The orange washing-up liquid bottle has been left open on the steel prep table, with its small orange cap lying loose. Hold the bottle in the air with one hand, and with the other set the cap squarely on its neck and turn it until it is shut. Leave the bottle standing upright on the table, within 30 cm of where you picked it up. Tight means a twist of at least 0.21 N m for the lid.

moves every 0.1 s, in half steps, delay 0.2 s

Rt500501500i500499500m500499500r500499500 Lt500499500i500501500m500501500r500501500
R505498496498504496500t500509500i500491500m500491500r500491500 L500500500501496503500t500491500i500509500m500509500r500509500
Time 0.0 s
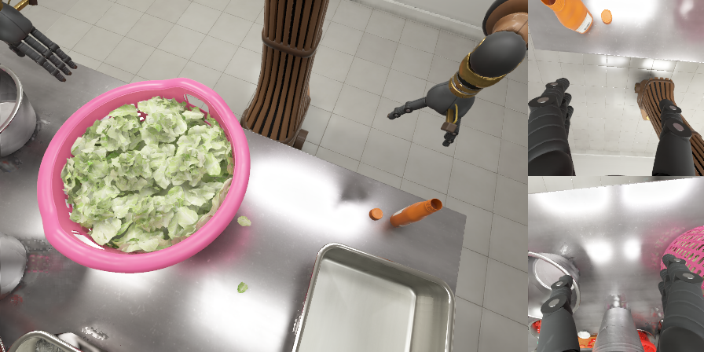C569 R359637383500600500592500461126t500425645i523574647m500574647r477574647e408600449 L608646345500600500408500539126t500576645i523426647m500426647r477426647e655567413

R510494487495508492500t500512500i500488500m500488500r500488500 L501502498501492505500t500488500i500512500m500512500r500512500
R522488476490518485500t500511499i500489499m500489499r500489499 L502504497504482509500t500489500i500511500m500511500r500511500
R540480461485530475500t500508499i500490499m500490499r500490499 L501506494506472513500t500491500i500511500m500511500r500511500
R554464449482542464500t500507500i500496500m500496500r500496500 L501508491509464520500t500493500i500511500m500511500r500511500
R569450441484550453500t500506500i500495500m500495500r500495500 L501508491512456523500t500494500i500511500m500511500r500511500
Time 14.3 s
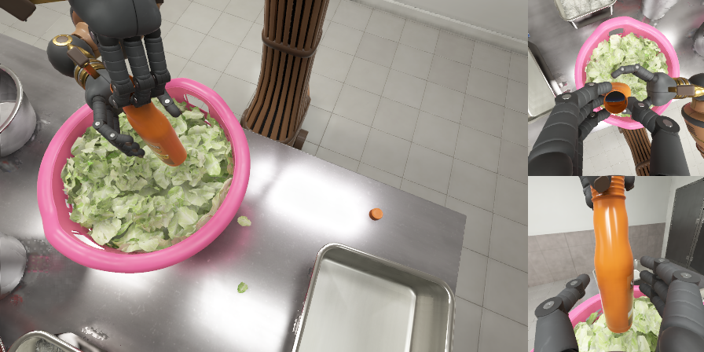C569 R455599311575500434434500425073t500452645i523542646m500542646r477542646e442605430 L457571310475594478434500575029t500523646i523485646m500477647r477485645e518558383

R502500501t500504500i500495500m500495500r500495500
Rt500505500i500495500m500495500r500495500
R502498501t500505500i500495500m500495500r500495500
Rt500505500i500495500m500495500r500495500
Rt500505500i500495500m500495500r500495500
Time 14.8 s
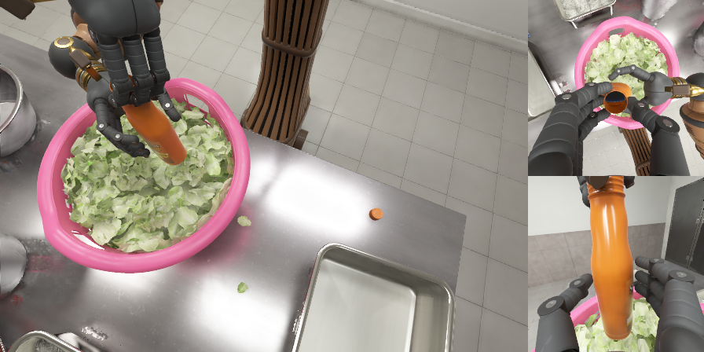C569 R456599310575500434434500425060t500457645i523535647m500535647r477535647e442604429 L457571311475594478434500575029t500523646i523485646m500477647r477485645e518558383

Rt500505500i500495500m500495500r500495500
Rt500505500i500495500m500495500r500495500
Rt500505500i500495500m500495500r500495500
Rt500505500i500495500m500495500r500495500
Rt500500499i500501500m500499500r500495500
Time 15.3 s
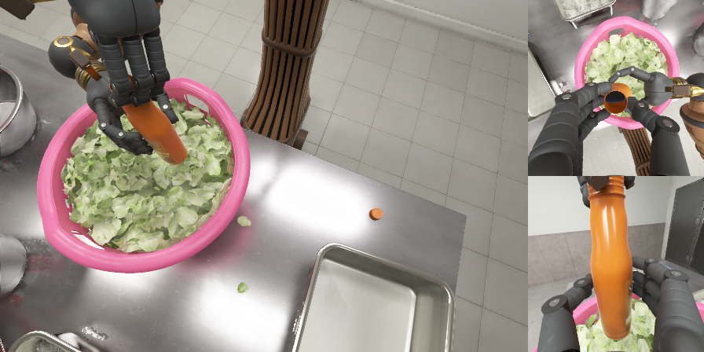C569 R456599310575500434434500425047t500463645i523529647m500528647r477528647e442604429 L457571311475594478434500575029t500523646i523485646m500477647r477485645e518558383

Rt500510498i500495499m500496499r500496499
Rt500521494i500490497m500491497r500492497
Rt500529491i500485496m500486496r500487496
hold
Rt500527492i500485496m500485496r500486496
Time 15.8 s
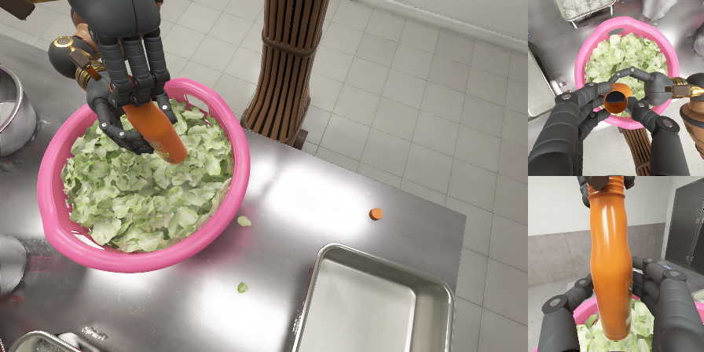C569 R456599310575500434434500425043t500466644i523527646m500527646r477526646e442604429 L457571311475594478433500575029t500523646i523485646m500477647r477485645e518558383

Lt500496499m500506499
Lt500499500m500500501
Lt500502500i500498500m500499500r500498500
Lt500503500i500497500m500498499r500497500
Lt500504500i500495500m500497499r500495500
Lt500507499i500489500m500493499r500490500
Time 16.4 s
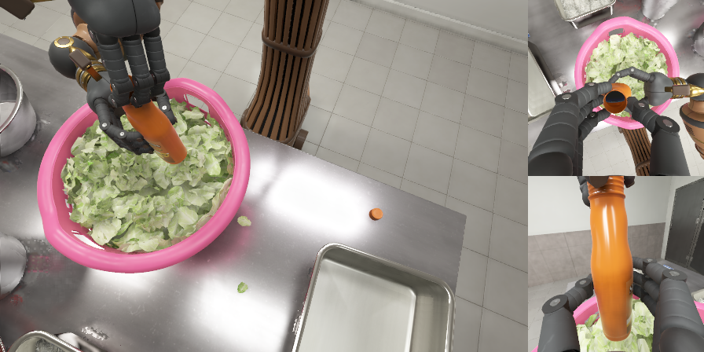C569 R456599310575500434434500425042t500466644i523527646m500526646r477526646e442604429 L457570311475594477433500575031t500524646i523485646m500475648r477485645e518558383

L501494503t500514499i500482501m500486500r500482501
L501486503t500520499i500477501m500480499r500476501
L504472500i500480501m500485500r500480501
L511454497i500487500m500492499r500487500
L532452489r500494500
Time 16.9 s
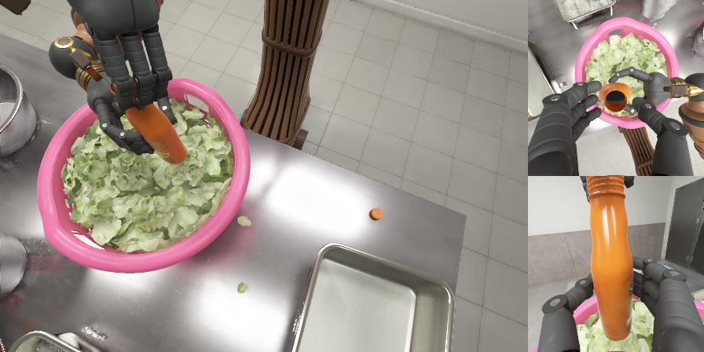C569 R456600310575500434434500425042t500466644i523527646m500526646r477526646e442604429 L457569311475594478434500575057t500537645i523467647m500462647r477467646e518557382

L564466476
L586502466
L597544460500496500500
L596576462501490498500
L589590465504486498500
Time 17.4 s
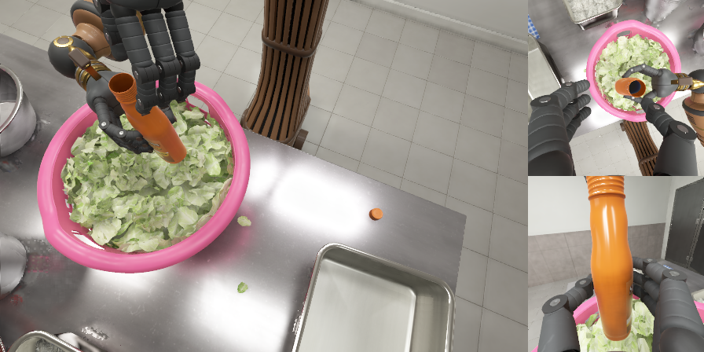C569 R455599310575500434434500425042t500466644i523527646m500526646r477526646e442604429 L469561306475594477433500575075t500547645i523454647m500454646r477455647e524555378

L584592469505482496500
L586592475506478494500
L590590482506476494500
L594590487506474494500
L597588491508474495500
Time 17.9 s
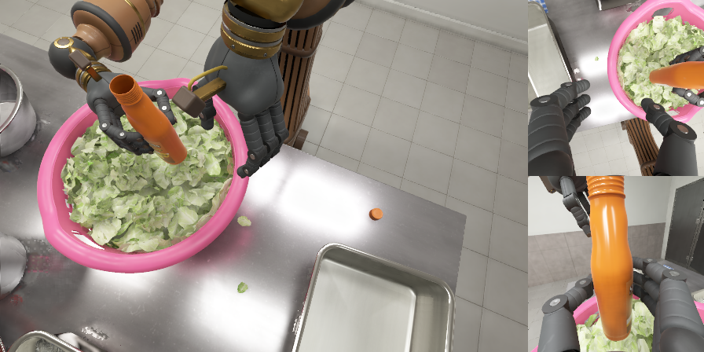C569 R456599310575500434434500425042t500466644i523527646m500526646r477526646e442604429 L494585296480595477423500564075t500547645i523454647m500454646r477454647e536576374

L596586495507476497500
L596584500507476497500
L598582504509476496500
L601580507509476496500
L604580509509476496500
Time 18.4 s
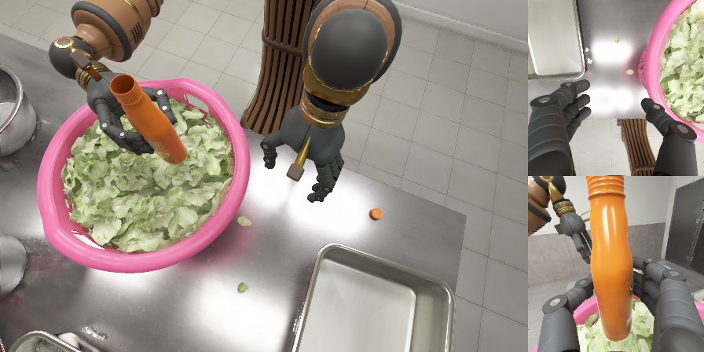C569 R456599310575500434434500425042t500466644i523527646m500526646r477526646e442604429 L520610294489597480410499545075t500547645i523454647m500454646r477454647e552595376

L604582509509476496500
L601580510509476496500
L601580510508474498500
L603578511510474499500
L603578511510476499500
